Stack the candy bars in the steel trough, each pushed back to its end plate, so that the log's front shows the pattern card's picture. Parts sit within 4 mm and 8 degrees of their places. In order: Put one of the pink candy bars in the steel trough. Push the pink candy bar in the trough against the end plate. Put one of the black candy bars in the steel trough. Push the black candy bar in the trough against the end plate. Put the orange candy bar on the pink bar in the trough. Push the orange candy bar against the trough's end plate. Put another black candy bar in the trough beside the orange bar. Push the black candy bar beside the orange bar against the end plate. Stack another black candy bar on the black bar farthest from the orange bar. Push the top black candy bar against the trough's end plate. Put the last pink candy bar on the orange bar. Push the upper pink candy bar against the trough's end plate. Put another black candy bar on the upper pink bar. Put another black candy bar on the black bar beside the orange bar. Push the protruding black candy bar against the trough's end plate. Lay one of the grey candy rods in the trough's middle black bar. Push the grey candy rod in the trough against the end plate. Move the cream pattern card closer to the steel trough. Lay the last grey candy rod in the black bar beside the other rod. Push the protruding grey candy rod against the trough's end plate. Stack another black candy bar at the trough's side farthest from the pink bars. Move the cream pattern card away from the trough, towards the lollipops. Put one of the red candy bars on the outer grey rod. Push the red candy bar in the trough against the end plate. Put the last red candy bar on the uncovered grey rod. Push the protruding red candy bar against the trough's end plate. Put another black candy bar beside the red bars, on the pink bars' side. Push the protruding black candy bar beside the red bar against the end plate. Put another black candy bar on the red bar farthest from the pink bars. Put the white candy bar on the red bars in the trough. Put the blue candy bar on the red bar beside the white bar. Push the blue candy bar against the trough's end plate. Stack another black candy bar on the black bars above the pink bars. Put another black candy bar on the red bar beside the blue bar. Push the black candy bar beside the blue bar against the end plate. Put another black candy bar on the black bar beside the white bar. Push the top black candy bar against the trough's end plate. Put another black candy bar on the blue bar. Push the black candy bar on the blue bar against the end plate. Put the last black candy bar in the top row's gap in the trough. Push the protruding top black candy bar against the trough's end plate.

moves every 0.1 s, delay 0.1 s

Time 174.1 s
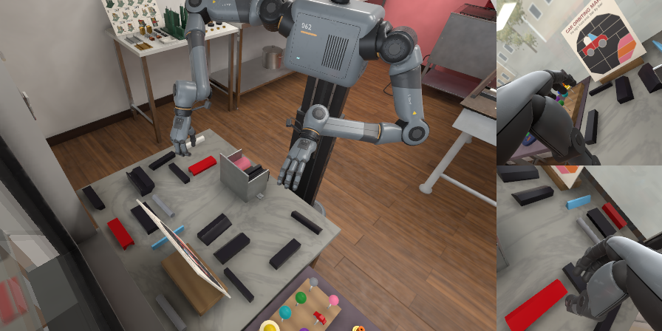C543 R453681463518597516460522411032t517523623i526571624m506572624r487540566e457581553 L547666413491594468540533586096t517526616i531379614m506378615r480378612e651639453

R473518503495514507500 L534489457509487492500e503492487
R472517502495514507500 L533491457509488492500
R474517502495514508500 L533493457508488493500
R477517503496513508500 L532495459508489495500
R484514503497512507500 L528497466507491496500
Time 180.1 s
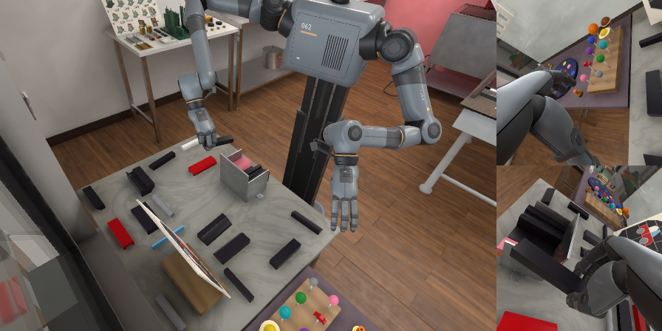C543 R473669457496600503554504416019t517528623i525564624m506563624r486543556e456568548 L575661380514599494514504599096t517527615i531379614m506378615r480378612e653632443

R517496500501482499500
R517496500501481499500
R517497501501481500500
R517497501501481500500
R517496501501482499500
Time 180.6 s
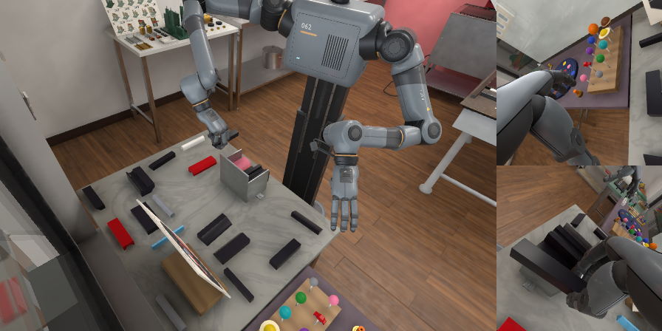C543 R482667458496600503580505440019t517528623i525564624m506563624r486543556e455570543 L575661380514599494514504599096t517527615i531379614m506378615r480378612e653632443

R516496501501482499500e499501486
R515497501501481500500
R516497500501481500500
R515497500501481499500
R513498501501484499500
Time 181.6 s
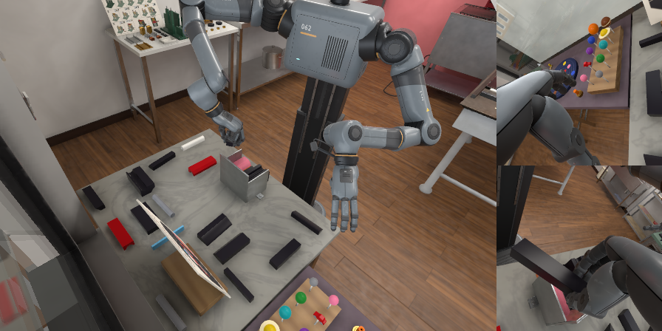C543 R494665458496600503599504485019t517528623i525564624m506563624r486543556e454573532 L575661380514599494514504599096t517528615i531379614m506378615r480378612e653633443

R513498500501482500500
R513498501501482500500
R513497501501481499500e502502482
R513498502500481499500e503500481
R512499502500481499500e503504483
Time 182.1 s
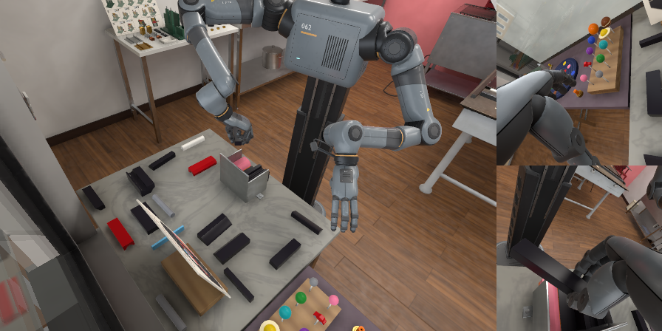C543 R501663459497600503598502521019t517528623i525564624m506563624r486543556e455576524 L575661380514599494514504599096t517528615i531379614m506378615r480378612e653632443

R511499502501481500500e504506482
R511498501501481500500e504505483
R511499501501482499500e504504484
R510500502501482499500e505504483
R509499502501481500500e505501483
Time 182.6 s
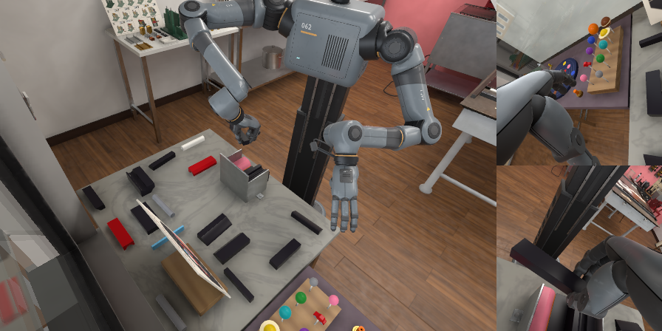C543 R507663460497600503584500554019t517528623i525564624m506563624r486543556e457578515 L575661380514599494514504599096t517528615i531379614m506378615r480378612e653632443

R509499502500481500500
R509500502500481500500
R508500503501481499500
R508500502501481499500
R507501502500482500500
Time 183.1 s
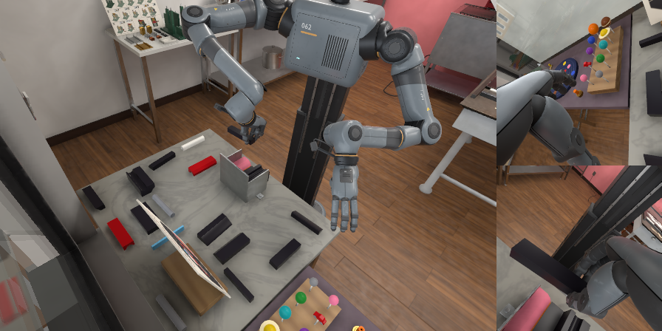C543 R512663461498600503558499581019t517528623i525564624m506563624r486543556e460580506 L575661380514599494514504599096t517528615i531379614m506378615r480378612e653632443

R507501502500482500500
R506501503500481500500e507499486
R506501503501481499500
R505502502500482499500
R505502503500481500500
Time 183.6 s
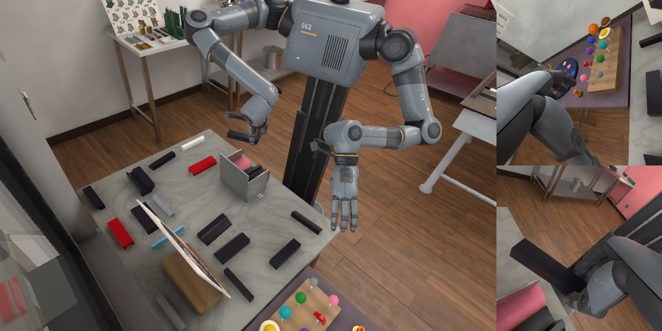C543 R515664462498600502526498596019t517528623i525564624m506563624r486543556e464581498 L575661380514599494514504599096t517528615i531379614m506378615r480378612e653632443

R504503504500481500500m500484492
R503503503500482499500
R503504503500482500500
R503505503500481500500
R502505504500481500500e505498492
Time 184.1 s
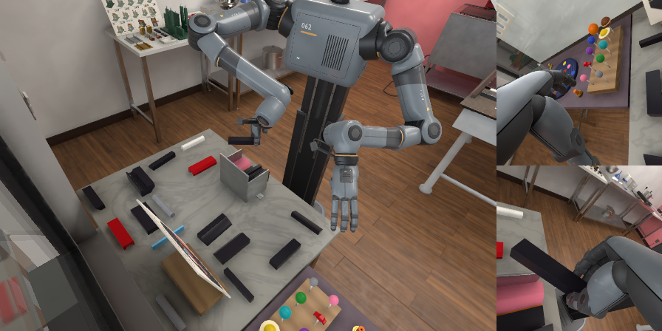C543 R517666464498600502490498599019t517528623i525564624m506563624r486543556e467582494 L575661380514599494514504599096t517528615i531379614m506378615r480378612e653632443

R501506504500481499500
R500508504499481499500
R499509505499482500500
R498512506500481500500
R497515506500481500500
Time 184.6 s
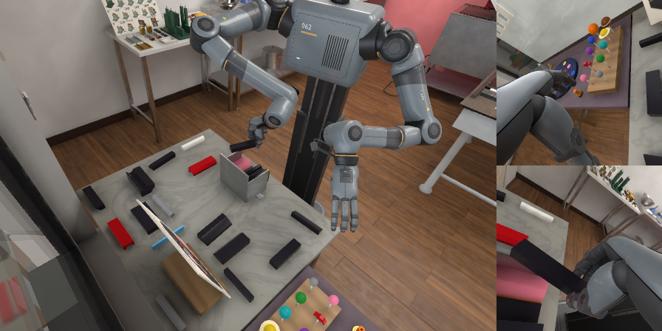C543 R517671466499600501455499589019t517528623i525564624m506563624r486543556e469583491 L575661380514599494514504599096t517528615i531379614m506378615r480378612e653632443

R497520508499483500500
R497525509499485500500
R497528509500489500500
R497527509500493500500
R499516505
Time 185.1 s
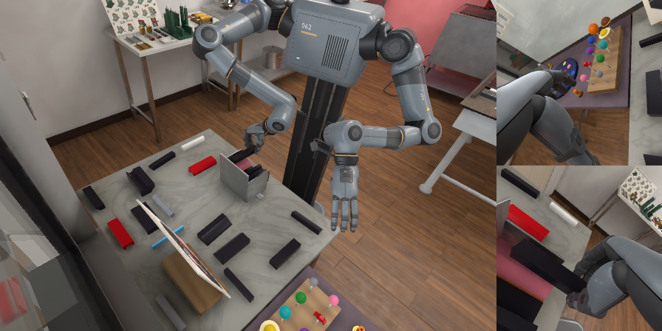C543 R516684470500600501432499573019t517528623i525564624m506563624r486543556e471588490 L575661380514599494514504599096t517528615i531379614m506378615r480378612e653632443

hold
hold
hold
hold
R499503502498499501500
R498506504497497502500
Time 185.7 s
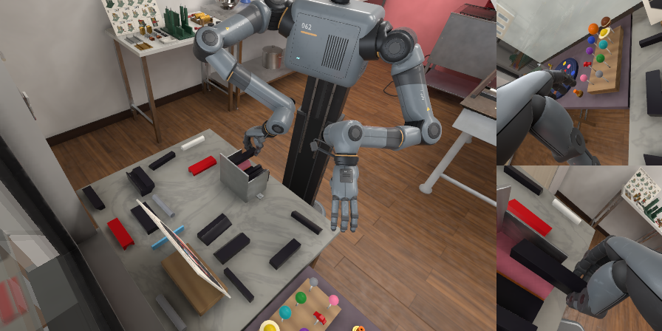C543 R516687471500600500431500572019t517528623i525564624m506563624r486543556e472590490 L575661380514599494514504599096t517528615i531379614m506378615r480378612e653632443

R497507505497498501500
R497507505498499501500
R497505503
R499503502
hold
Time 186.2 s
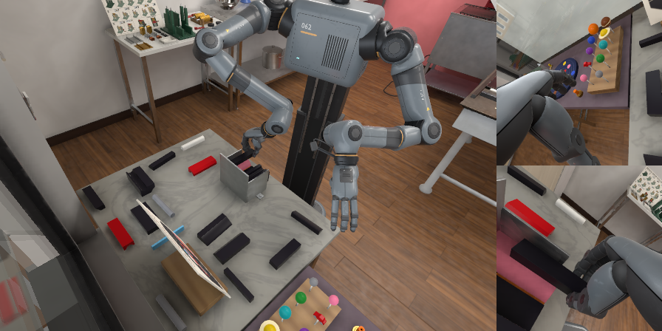C543 R514690473498600496429501570019t517528623i525564624m506563624r486543556e471592491 L575661380514599494514504599096t517528615i531379614m506378615r480378612e653632443

R500500500
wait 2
R500500500t502521494i499490497m500488495
Rt500507498i500497499m500496498
Rt500499500i500501500m500501500
Rt500499500i500502500
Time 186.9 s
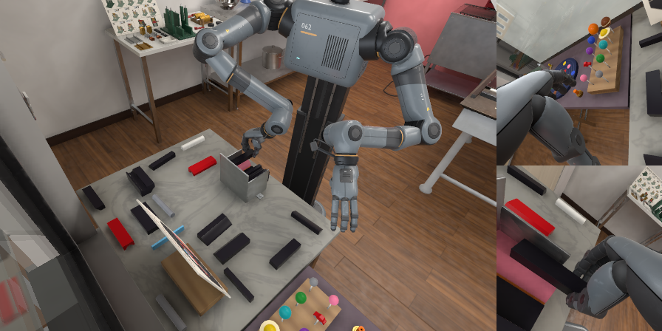C543 R514690473498600496429501570020t517527624i525564624m506563624r486543556e471592491 L575661380514599494514504599096t517528615i531379614m506378615r480378612e653632443

Rt500499500i500502500m500502500
Rt500499500i500502500m500502500
Rt500497500i500504500m500505500r500499502
Rr500499505
Rt500498500r500497507
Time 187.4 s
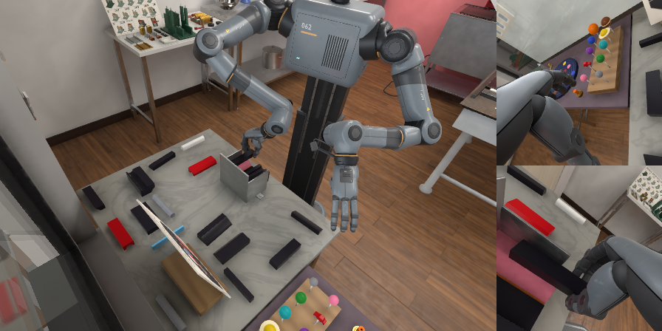C543 R514690473497600496429501570026t517524624i525567624m506567624r486543557e471592491 L575661380514599494514504599096t517528615i531379614m506378615r480378612e653632443

Rr500498507
Ri500501500m500501500r500499505
Rt500501500r500500503
hold
Rr500500501
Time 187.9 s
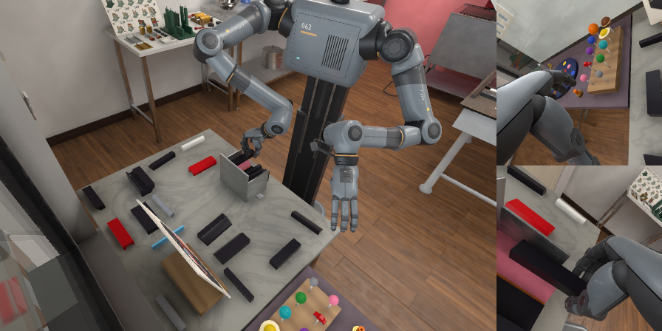C543 R514690473497600496429501570031t517523624i526570624m506571624r487540566e471592491 L575661380514599494514504599096t517528615i531379614m506378615r480378612e653632443

R501500501
R507500507498500503500
R514500514495500506500
R519500517492500508500
R519500517491500508500
R516501510494500506500
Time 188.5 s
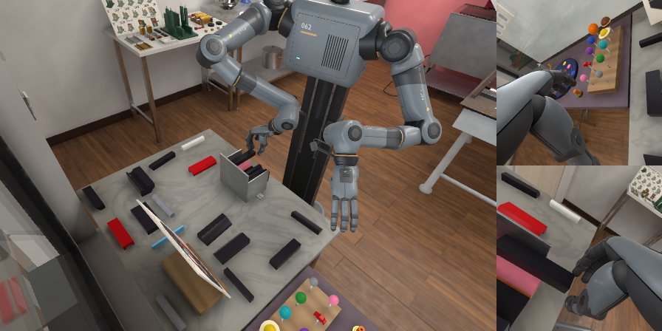C543 R520690478488599487429501570031t517523624i526570624m506571624r487540566e474595488 L575661380514599494514504599096t517528615i531379614m506378615r480378612e653632443

R511501503
R510501495
R510501491
R507501491
R501501493
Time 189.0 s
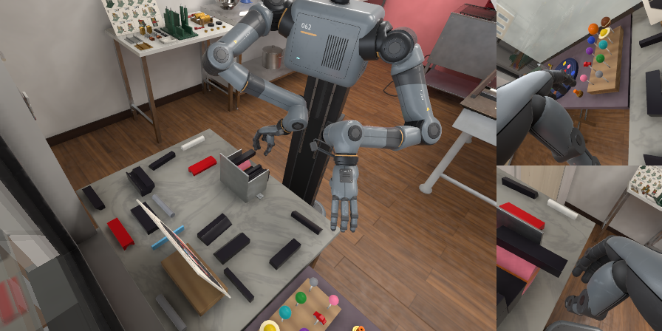C543 R526691477485598484429500570031t517523624i526571624m506571624r487540566e480600485 L575661380514599494514504599096t517528615i531379614m506378615r480378612e653632443

R494500491
R488500487
R484500485
R482500484
R485500486
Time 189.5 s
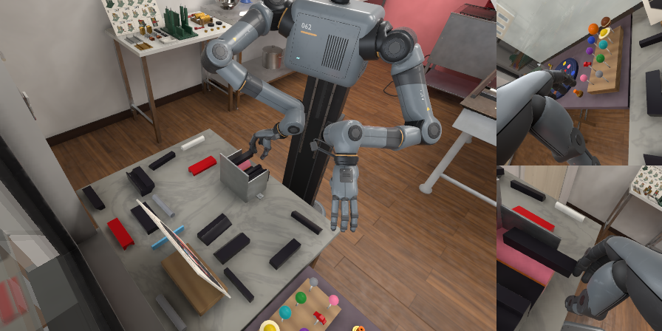C543 R521691471485598484429500570031t517523624i526570624m506571624r487540566e479598485 L575661380514599494514504599096t517528615i531379614m506378615r480378612e653632443

R491499491
R495499496
R499499499
R504497505
R509492509
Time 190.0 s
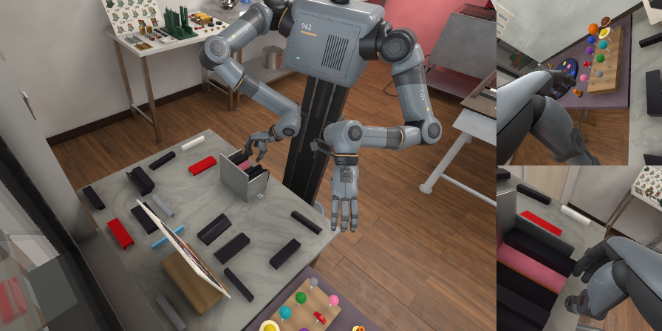C543 R517691468485598484429500571031t517523624i526570624m506571624r487540566e478595485 L575661380514599494514504599096t517528615i531379614m506378615r480378612e653632443

R509486509
R506481506
R503487503
hold
hold
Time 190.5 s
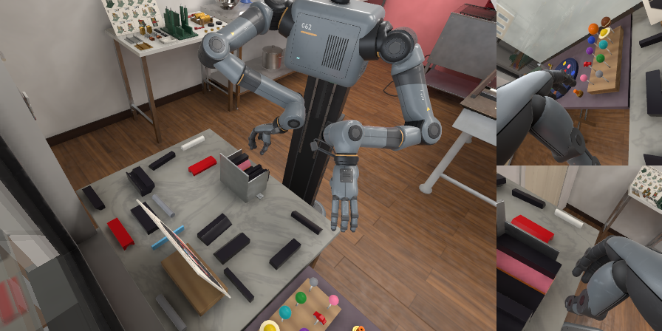C543 R521684471485598484429500570031t517523624i526570624m506571624r487540566e477593485 L575661380514599494514504599096t517528615i531379614m506378615r480378612e653632443

R499499498500505500500t500497500i500503500m500503500
R498497498500511500500t500491500i501509500m500508500
R497496498501514500500t500486500i501514500m500514500
R496496498501514499500t500483500i502516500m500517500
R496496497500516499500t500487500i501512500
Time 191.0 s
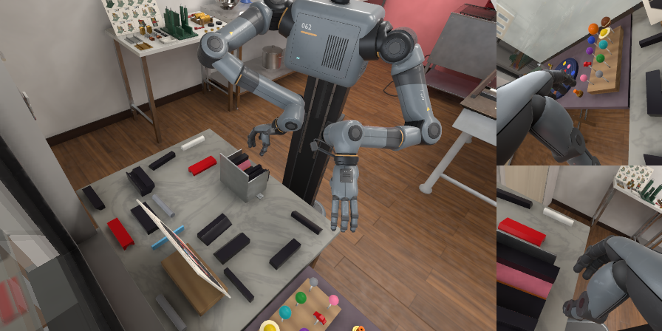C543 R520683470483598487441500581051t517513624i527581625m506581624r487540566e476593486 L575661380514599494514504599096t517528615i531379614m506378615r480378612e653632443

R496496497500518499500
R496495497501518499500
R495495496501519499500
R495496497500519499500
R495496497500518499500
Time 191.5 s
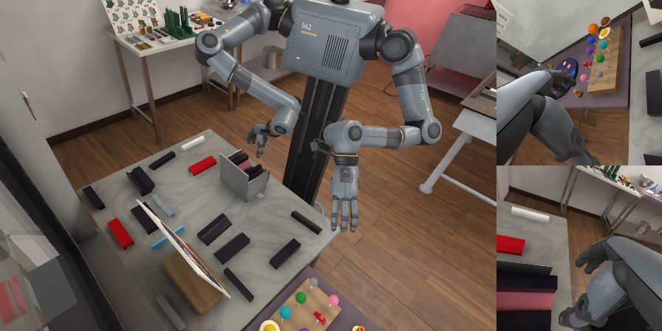C543 R517680469481598495473500596071t516503624i528590625m506590624r487540566e472593490 L575661380514599494514504599096t517528615i531379614m506378615r480378612e653632443

R495495497500518499500
R495495497500519499500
R495495497500519499500
R495495497500519499500
R494495497500519499500
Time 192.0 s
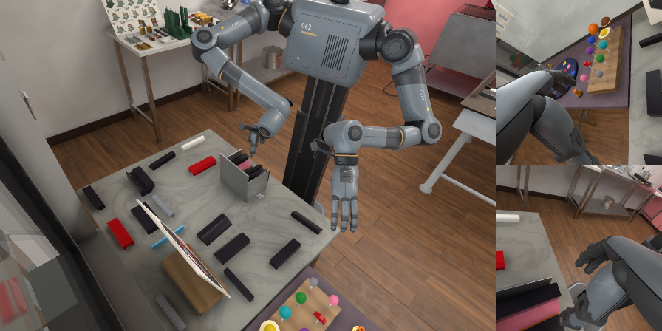C543 R514678467482598501508500600071t516503624i528590625m506590624r487540566e469593495 L575661380514599494514504599096t517528615i531379614m506378615r480378612e653632443

R494496497500518499500e493495509
R494496497500518499500e493494509
R494495497500519499500
R494495498500519499500
R493496498500519499500
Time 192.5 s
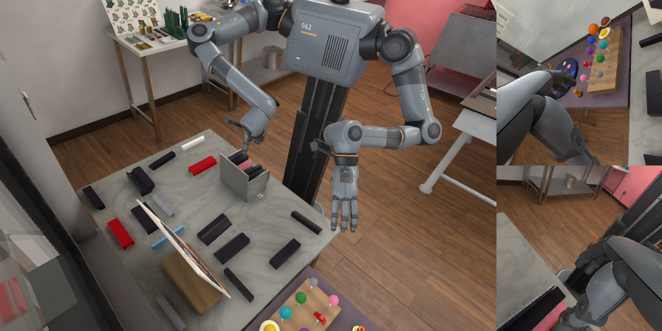C543 R511675466485599507543500590071t516503624i528590625m506590624r487540566e465591501 L575661380514599494514504599096t517528615i531379614m506378615r480378612e653632443

R493496497499518499500
R493496497499518499500
R493496497499519499500
R493496497500519499500
R493496498500518499500
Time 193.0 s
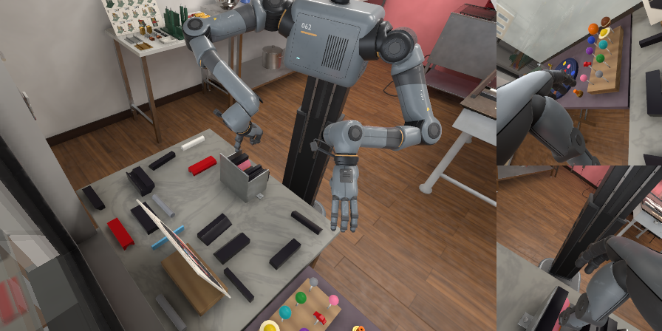C543 R507673464490599511573500569071t516503624i528590625m506590624r487540566e461590509 L575661380514599494514504599096t517528615i531379614m506378615r480378612e653632443

R493496498499518500500
R492495498499519500500e494492515
R492495497499519499500e494490516
R492496497499519499500
R491497497499518499500
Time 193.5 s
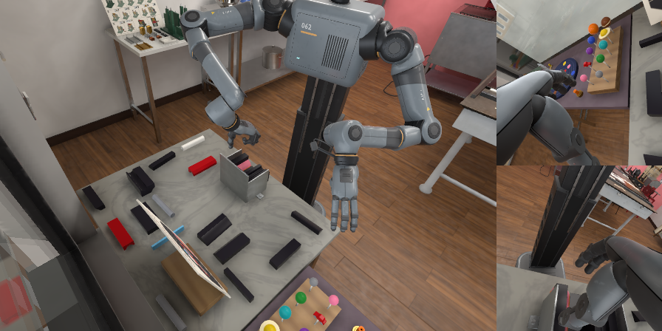C543 R503670463495599512592500538071t516503624i528590625m506590624r487540566e457586517 L575661380514599494514504599096t517528615i531379614m506378615r480378612e653632443

R491497498499518500500
R491496497499518500500
R490496497499519500500
R490496497499518500500
R494497498499510500500
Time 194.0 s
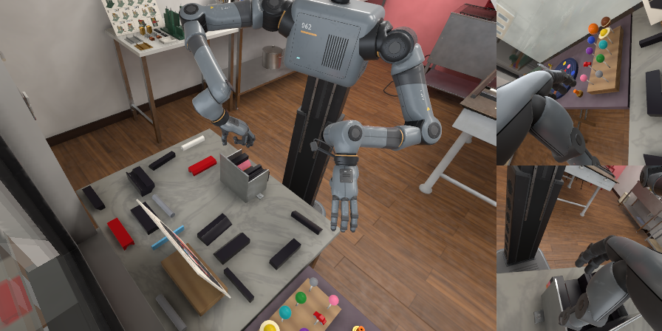C543 R498669461499599512600501503071t516503624i528590625m506590624r487540566e455584527 L575661380514599494514504599096t517528615i531379614m506378615r480378612e653632443

R498500500500503500500
hold
R501500500
R500499500500501500500
R495498499499508500500
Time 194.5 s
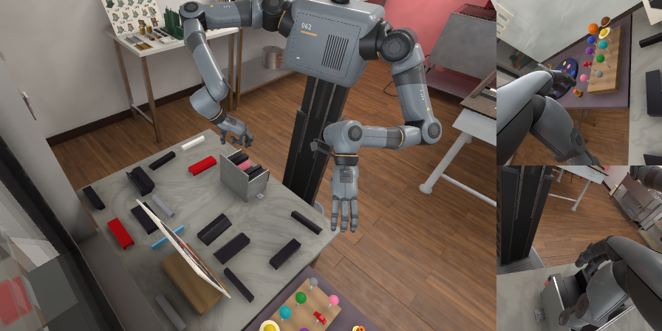C543 R497668461500599512600500497071t516503624i528590625m506590624r487540566e455583529 L575661380514599494514504599096t517528615i531379614m506378615r480378612e653632443

R491498498499515500500
R488497497499518500500
R487496496499519500500
R487497495499519500500e500491512
R487497495499519500500e500490512
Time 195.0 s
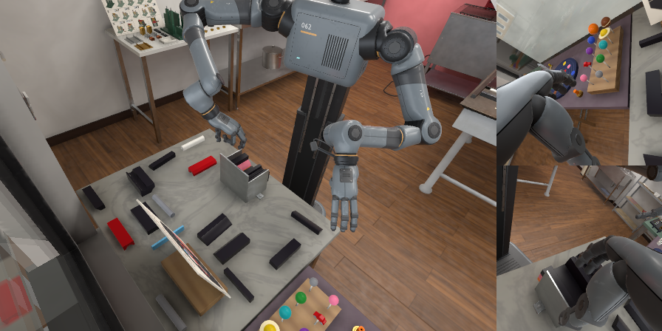C543 R492667459503599510595500468071t516503624i528590625m506590624r487540566e455580536 L575661380514599494514504599096t517528615i531379614m506378615r480378612e653632443

R486497495499519500500e500490513
R485497494499519500500
R483498494499518501500
R482499494499518501500
R481498493499519500500
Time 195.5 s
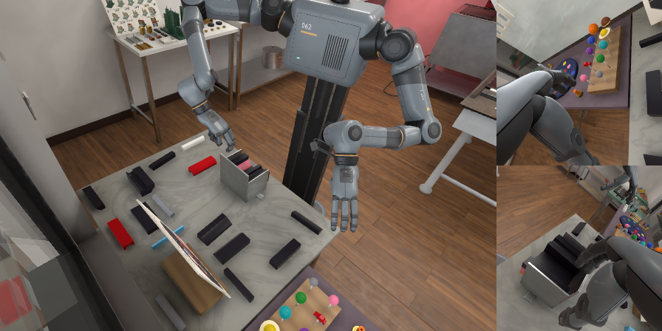C543 R483666456505600507577501436071t516503624i528590625m506590624r487540566e455575542 L575661380514599494514504599096t517528615i531379614m506378615r480378612e653632443

R480499491499519501500
R478500490499518501500
R476499490499518501500
R474500489500519501500
R473501487499519501500
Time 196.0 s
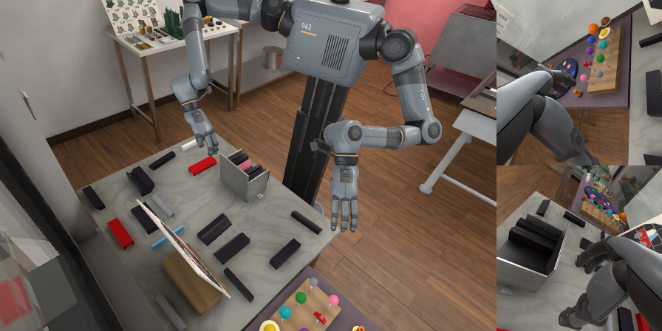C543 R471665451506600504549500413071t516503624i528590625m506590624r487540566e455573545 L575661380514599494514504599096t517528615i531379614m506378615r480378612e653632443

R471503486499518501500
R469504486500518501500
R466505484499519501500
R464507483499519501500e499505490
R464509484500518501500
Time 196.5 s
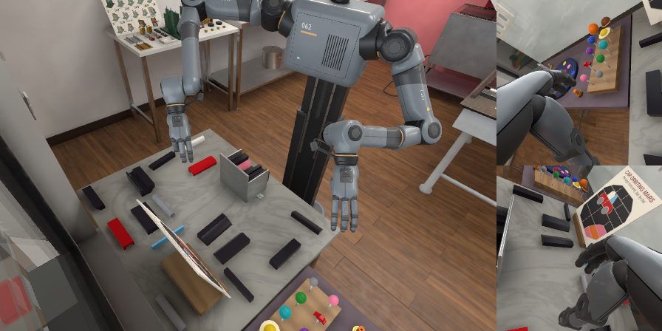C543 R454667442505600501515500401071t516503624i528590625m506590624r487540566e455575543 L575661380514599494514504599096t517528615i531379614m506378615r480378612e653632443

R463510483500518501500
R464513484500519501500
R464514485499519502500
R466516487499519502500
R469517490500519501500
